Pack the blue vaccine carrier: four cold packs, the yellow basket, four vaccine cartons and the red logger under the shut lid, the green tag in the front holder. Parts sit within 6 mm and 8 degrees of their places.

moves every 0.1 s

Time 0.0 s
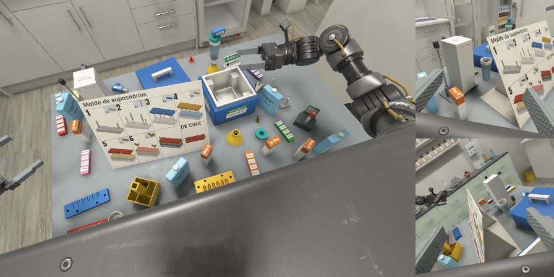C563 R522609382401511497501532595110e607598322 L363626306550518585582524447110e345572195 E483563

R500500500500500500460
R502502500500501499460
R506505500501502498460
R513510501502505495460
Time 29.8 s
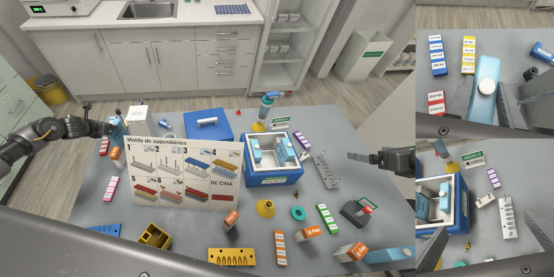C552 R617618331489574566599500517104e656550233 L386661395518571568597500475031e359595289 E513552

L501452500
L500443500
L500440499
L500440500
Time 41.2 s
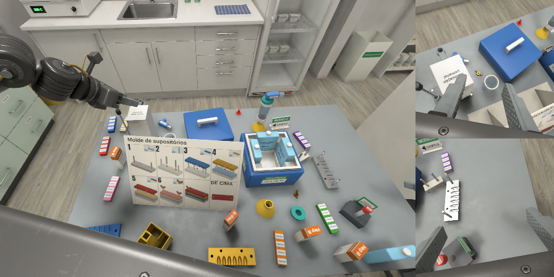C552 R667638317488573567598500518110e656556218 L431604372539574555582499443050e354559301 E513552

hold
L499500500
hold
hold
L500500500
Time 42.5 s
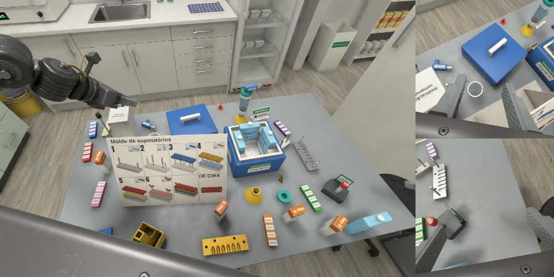C552 R667638316488573567598500518110e656556217 L430604372538574555583500444050e353559300 E513552

R500499499 L500499499500501500500 B472501437
R500499499 L500500500 B469502429
B467502423
B466502421
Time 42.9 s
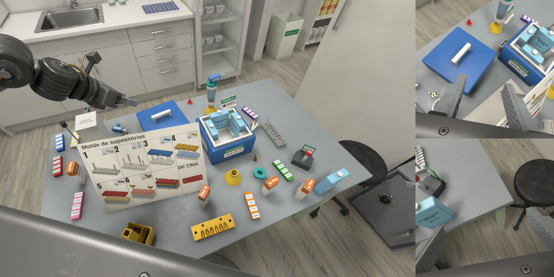C552 R667638316488573567598500518110e656555216 L431604372539574555582499443050e354559299 E513552

R500500498 B466502421
B466503420
B468502423
B469502427
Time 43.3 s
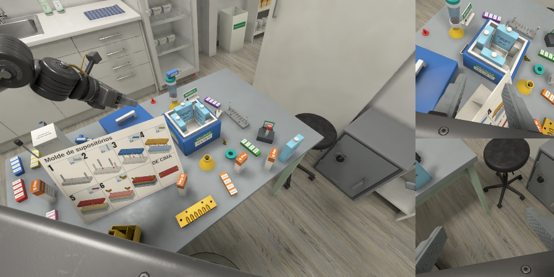C552 R667638316488573567598500518110e656556217 L431604372539574555582500443050e353559300 E513552

B471502433
R499499501 B474502438
L499500500 B478502448
R499500502 B483501459
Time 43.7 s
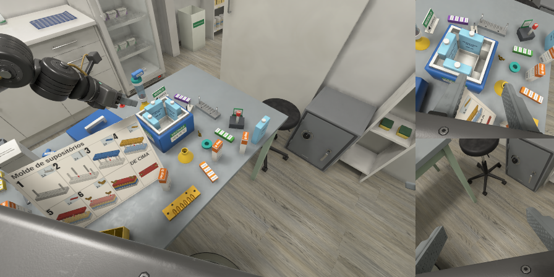C552 R667638316488573567598500518110e656556218 L431604372539574555582500443050e353559301 E513552

L498501502 B487501469
R498500503 B491501479
L498501502 B496501488
R499500502 L498501500500499500500 B500501500
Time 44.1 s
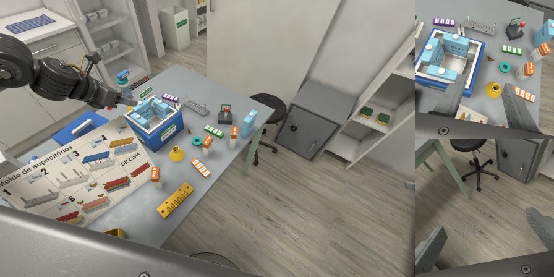C552 R667637316488573567598500518110e656556217 L430604372539574555582500443050e353559300 E513552

B501501511
L500501501 B500501524
R499499502 L499500500 B500501536
R498499501 B500501548
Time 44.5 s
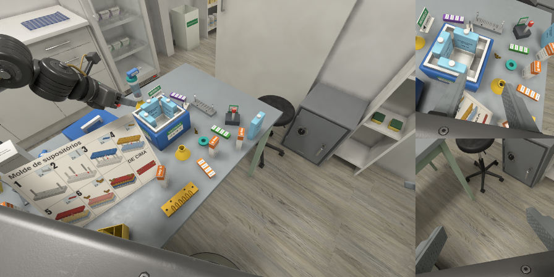C552 R667638317488573567598500518110e655556217 L430604372538574555583500444050e353559299 E513552

R498499501 L497500499 B500501556
B500501565
R499500501500499500500 L499500500 B500501570
R499500501 B499501575
